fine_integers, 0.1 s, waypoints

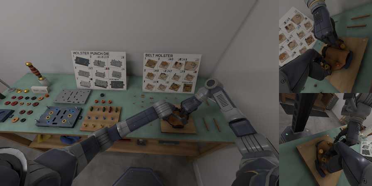R 468 -275 48, 0 0 -100, -43 90 1, 3, tips 15 34 124, 16 61 125, 6 44 67, -10 40 60, -21 39 54. L 452 -157 51, 0 0 -100, -83 55 0, 5, tips 15 -32 124, 16 -61 125, 7 -44 69, -10 -40 61, -21 -40 55. Base. Head 3 48. Camera 113 2 640, 67 4 -74, 5 -100 0
46774,-27481,4806,6957,-30608,-78,348,1541,3367,12354,1610,6059,12508,645,4370,6744,-972,4011,5989,-2109,3934,5425,45220,-15693,5099,14868,-27636,-19,508,1534,-3240,12370,1556,-6098,12509,651,-4398,6865,-975,-4029,6068,-2080,-4014,5453,0,0,0,519,8375

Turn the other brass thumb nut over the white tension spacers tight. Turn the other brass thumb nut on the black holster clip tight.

46757,-27521,4896,6740,-30674,-66,87,1541,4167,12154,1710,5059,12208,648,4374,6349,-972,4111,5689,-2124,4067,5150,45221,-15497,5083,14840,-27658,-38,0,1538,-3549,12248,1655,-5562,12379,648,-4394,6649,-984,-4034,5941,-2115,-4106,5288,0,-17,-3,541,8379
